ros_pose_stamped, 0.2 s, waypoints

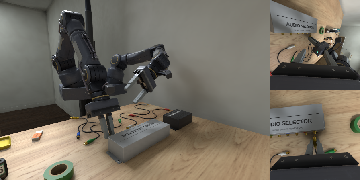R 656 -138 826, 37 6 -93, 16 -99 0, 11. L 624 -24 949, 13 -80 -59, 10 -58 81, 65. Camera 1075 -301 1061, -83 53 -17, 54 84 0
right_pose: {position: {x: 0.6563, y: -0.1376, z: 0.8257}, orientation: {x: -0.978, y: -0.080, z: -0.193, w: 0.014}}
right_gripper: {position: 0.0105}
left_pose: {position: {x: 0.6236, y: -0.0236, z: 0.9488}, orientation: {x: 0.889, y: 0.073, z: 0.036, w: 0.451}}
left_gripper: {position: 0.0646}

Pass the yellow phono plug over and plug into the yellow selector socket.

right_pose: {position: {x: 0.6611, y: -0.1369, z: 0.8259}, orientation: {x: -0.978, y: -0.080, z: -0.193, w: 0.014}}
right_gripper: {position: 0.0001}
left_pose: {position: {x: 0.6239, y: -0.0236, z: 0.9487}, orientation: {x: 0.889, y: 0.073, z: 0.036, w: 0.451}}
